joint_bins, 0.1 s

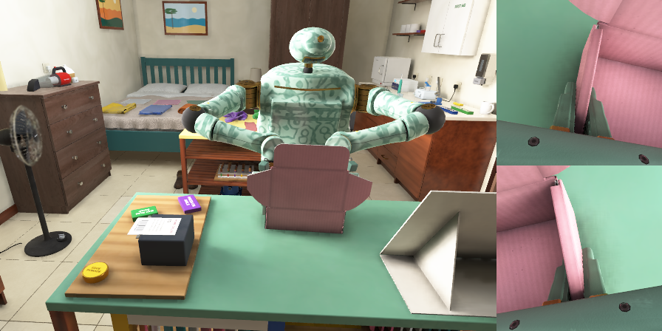R joints 94 34 -99 112 76 -92 112, 547 -121 825, 48 -1 -88, 2 -100 3, 10. L joints 102 28 -107 111 79 -89 120, 544 99 838, 49 3 -87, 2 -100 -2, 10. Torso joints 234. Base. Camera 1405 -90 1325, -92 -10 -37, -11 99 1

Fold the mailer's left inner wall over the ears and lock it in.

128 128 128 128 128 128 128 20 126 128 127 127 125 129 129 20 128 128 128 128
